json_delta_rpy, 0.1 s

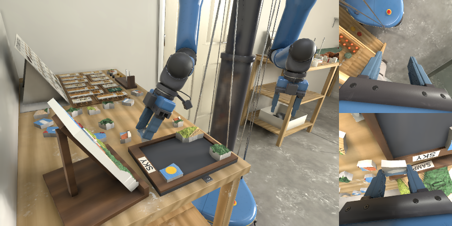R 577 -161 77, 39 -31 -87, 62 78 0, 48. L 219 236 91, 0 0 -100, 0 100 0, 60. Base. Camera 1062 122 416, -83 -35 -44, -41 91 5

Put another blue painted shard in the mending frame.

{"right": {"position": {"x": 5.4, "y": 25.1, "z": -0.3}, "rotation": {"roll": -0.1, "pitch": 0.0, "yaw": 1.3}, "grip": 0.41}}
